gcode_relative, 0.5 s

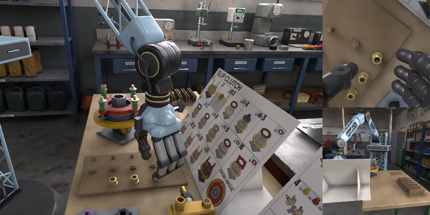R 845 -80 914, 0 1 -100, 84 -54 -1, 59, tips 0 -42 176, 30 40 178, 0 40 178, -30 40 178. Base. Camera 991 -570 1308, -24 88 -41, 96 28 4

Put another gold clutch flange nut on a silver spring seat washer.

G91 G1 X2.3 Y0.1 Z-27.5 A0.0 B0.0 C-0.5 S30.5
M100 (thumb) 0.0 16.0 0.1
M100 (index) 0.0 -16.7 -0.2
M100 (middle) 0.0 -16.8 -0.2
M100 (ring) 0.0 -16.3 0.1
